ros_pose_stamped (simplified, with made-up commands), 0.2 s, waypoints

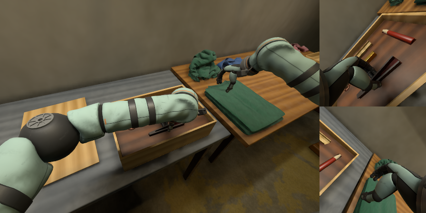R 546 -435 203, 0 -1 -100, 100 0 0, 45, tips 13 10 105, 18 68 105, 3 69 106. L 475 -172 95, -15 -3 -99, -97 -17 15, 17, tips 12 -24 105, 18 -53 105, 3 -53 105. Base. Head -17 33. Camera 195 -29 524, 65 -24 -72, -29 -96 6
right_pose: {position: {x: 0.5455, y: -0.4351, z: 0.2028}, orientation: {x: 0.707, y: 0.707, z: -0.002, w: 0.001}}
right_gripper: {position: 0.0452}
right_thumb: {thumb_x: 0.0127, thumb_y: 0.0103, thumb_z: 0.1047}
right_index: {index_x: 0.0175, index_y: 0.0677, index_z: 0.1053}
right_middle: {middle_x: 0.0032, middle_y: 0.0686, middle_z: 0.1056}
left_pose: {position: {x: 0.4750, y: -0.1724, z: 0.0948}, orientation: {x: 0.763, y: -0.642, z: -0.047, w: 0.062}}
left_gripper: {position: 0.0168}
left_thumb: {thumb_x: 0.0122, thumb_y: -0.0236, thumb_z: 0.1051}
left_index: {index_x: 0.0175, index_y: -0.0527, index_z: 0.1050}
left_middle: {middle_x: 0.0031, middle_y: -0.0533, middle_z: 0.1052}
base: {forward: 0.0000, left: 0.0000, turn_left: 0.000}
head: {pan: -0.297, tilt: 0.583}

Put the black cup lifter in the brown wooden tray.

right_pose: {position: {x: 0.5538, y: -0.4578, z: 0.2123}, orientation: {x: 0.709, y: 0.705, z: -0.009, w: 0.007}}
right_gripper: {position: 0.0464}
right_thumb: {thumb_x: 0.0128, thumb_y: 0.0098, thumb_z: 0.1047}
right_index: {index_x: 0.0175, index_y: 0.0679, index_z: 0.1053}
right_middle: {middle_x: 0.0032, middle_y: 0.0685, middle_z: 0.1056}
left_pose: {position: {x: 0.4750, y: -0.1722, z: 0.0945}, orientation: {x: 0.760, y: -0.645, z: -0.052, w: 0.060}}
left_gripper: {position: 0.0258}
left_thumb: {thumb_x: 0.0122, thumb_y: -0.0198, thumb_z: 0.1041}
left_index: {index_x: 0.0176, index_y: -0.0585, index_z: 0.1051}
left_middle: {middle_x: 0.0031, middle_y: -0.0589, middle_z: 0.1052}
base: {forward: -0.0003, left: -0.0009, turn_left: 0.001}
head: {pan: -0.292, tilt: 0.582}
